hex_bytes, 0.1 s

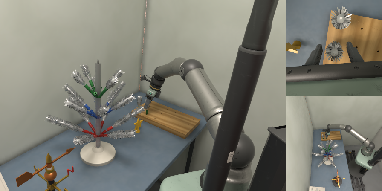R 84 714 1312, -25 97 9, 34 0 94, 58. Base. Camera 787, 4 45 89, 100 -8 0

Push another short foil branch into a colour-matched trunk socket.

7FE7FF83080080080078A800800800
